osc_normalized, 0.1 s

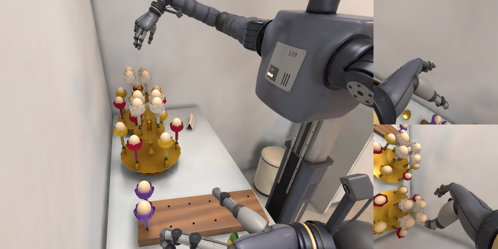R 467 -539 481, 26 -27 -92, 65 76 -4, 78, tips 15 0 124, 23 93 125, 7 93 125, -10 40 66, -21 39 59. L 479 322 407, 54 -83 -16, -84 -53 -10, 96, tips 15 12 123, 21 -106 124, 4 -106 125, -13 -107 122, -28 -104 102. Base. Camera 554 507 691, -24 -81 -53, -96 26 3

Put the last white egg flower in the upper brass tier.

[0.004, -0.001, 0.074, 0.000, 0.000, 0.000, -0.61, 0.000, 0.000, 0.000, 0.000, 0.000, 0.000, 0.000, 0.000, 0.000, 0.000, 0.000, 0.000, 0.000, 0.000, 0.000, 0.000, 0.000, 0.000, 0.000, 0.000, 0.000, -1.00, 0.000, 0.000, 0.000, 0.000, 0.000, 0.000, 0.000, 0.000, 0.000, 0.000, 0.000, 0.000, 0.000, 0.000, 0.000, 0.000, 0.000, 0.000]
